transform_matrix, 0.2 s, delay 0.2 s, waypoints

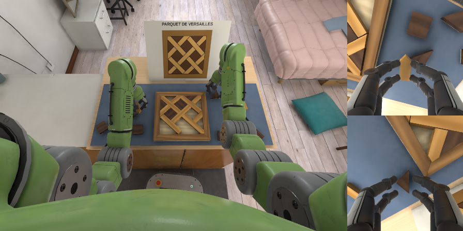R 583 -171 58, -1 0 -100, 47 88 0, 32, tips 18 -24 147, 18 24 147, -18 24 147, -18 -24 147. L 454 219 74, 1 1 -100, -42 91 1, 19, tips 18 18 146, 18 -17 146, -18 -18 146, -18 18 146. Base. Head 5 64. Camera 96 6 755, 43 4 -90, 9 -100 0
right matrix: -0.881 0.473 -0.008 0.583 0.473 0.881 0.003 -0.171 0.009 -0.001 -1.000 0.058; gripper: 0.032; thumb: 0.018 -0.024 0.147; index: 0.018 0.024 0.147; middle: -0.018 0.024 0.147; ring: -0.018 -0.024 0.147
left matrix: -0.905 -0.425 0.007 0.454 -0.425 0.905 0.009 0.219 -0.010 0.005 -1.000 0.074; gripper: 0.019; thumb: 0.018 0.018 0.146; index: 0.018 -0.017 0.146; middle: -0.018 -0.018 0.146; ring: -0.018 0.018 0.146
base: 0.000 0.000 0.000
head: 0.095 1.122

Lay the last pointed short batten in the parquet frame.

right matrix: -0.883 0.469 0.000 0.586 0.469 0.883 0.000 -0.172 0.000 0.000 -1.000 0.053; thumb: 0.018 -0.023 0.147; index: 0.018 0.023 0.147; middle: -0.018 0.023 0.146; ring: -0.018 -0.023 0.147
left matrix: -0.998 -0.062 -0.001 0.436 -0.062 0.998 0.001 0.170 0.001 0.001 -1.000 0.073; gripper: 0.005; thumb: 0.018 0.009 0.143; index: 0.018 -0.004 0.141; middle: -0.018 -0.005 0.142; ring: -0.018 0.006 0.142
base: 0.001 0.000 -0.001
head: 0.092 1.119
